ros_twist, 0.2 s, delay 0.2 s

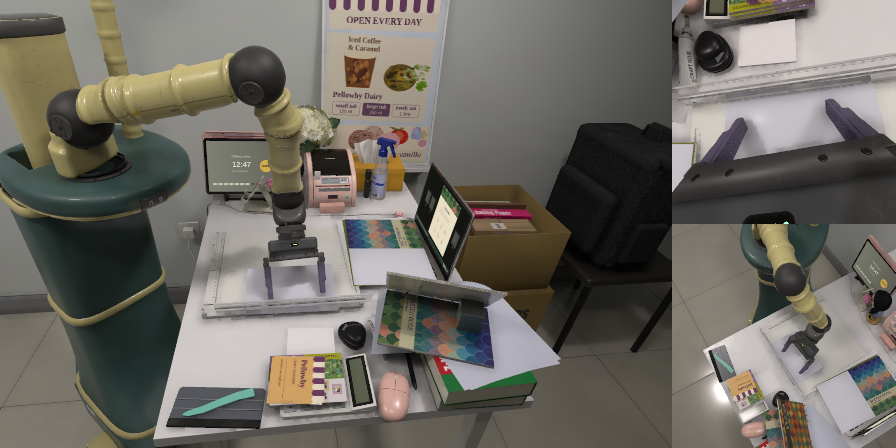R 461 191 27, 47 -39 -80, -63 -77 0, 110. Camera 934 -326 670, -49 68 -55, 79 61 5

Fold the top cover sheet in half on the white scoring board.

twist: {linear: {x: -0.134, y: 0.100, z: 0.044}, angular: {x: 0.01, y: 0.00, z: -0.18}}
gripper: {position: 0.110}
